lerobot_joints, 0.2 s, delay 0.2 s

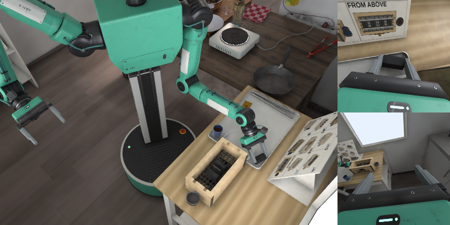R joints -1 143 -57 136 74 51 -163, 392 -437 427, 78 49 -40, 53 -85 -1, 110. L joints -1 -9 25 103 5 -56 162, 555 389 32, 68 14 -72, 20 -98 -1, 55. Torso joints 804. Base. Camera 1096 -146 1242, -61 13 -78, 29 96 -6
{"right_j1.pos": -1.4, "right_j2.pos": 142.9, "right_j3.pos": -57.2, "right_j4.pos": 135.5, "right_j5.pos": 74.3, "right_j6.pos": 51.0, "right_j7.pos": -162.5, "right_grip.pos": 100, "left_j1.pos": -1.1, "left_j2.pos": -8.7, "left_j3.pos": 25.1, "left_j4.pos": 103.3, "left_j5.pos": 4.8, "left_j6.pos": -56.1, "left_j7.pos": 162.1, "left_grip.pos": 50, "t1.pos": 804.1, "forward.pos": 0.0, "left.pos": 0.0, "turn_left.pos": 0.0}

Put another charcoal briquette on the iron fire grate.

{"right_j1.pos": -1.4, "right_j2.pos": 142.9, "right_j3.pos": -57.2, "right_j4.pos": 135.5, "right_j5.pos": 74.2, "right_j6.pos": 51.1, "right_j7.pos": -162.5, "right_grip.pos": 100, "left_j1.pos": -0.2, "left_j2.pos": -8.7, "left_j3.pos": 25.1, "left_j4.pos": 105.5, "left_j5.pos": 4.6, "left_j6.pos": -59.3, "left_j7.pos": 161.5, "left_grip.pos": 41, "t1.pos": 803.8, "forward.pos": 0.0, "left.pos": 0.0, "turn_left.pos": 0.0}
